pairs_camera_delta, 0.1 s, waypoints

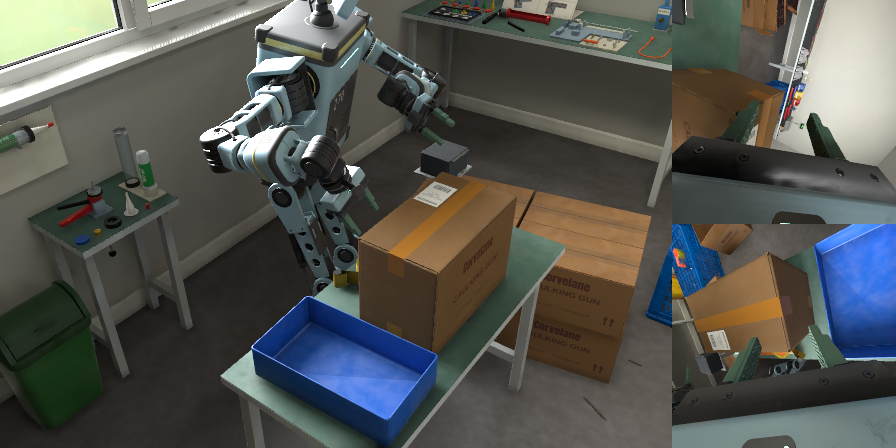R 66 -14 1524, 48 62 62, -55 77 -34, 66. L 325 -273 1943, 74 62 -24, 29 -62 -73, 66. Base. Camera 1293, -3 -82 -57

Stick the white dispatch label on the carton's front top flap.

R: position x=-3 y=+4 z=-5 rotation rx=-0.2 ry=-0.1 rz=+0.2 | L: position x=+1 y=+1 z=+0 rotation rx=+0.0 ry=+0.0 rz=-0.1 | base forward=+0 left=+0 turn_left=+0.0
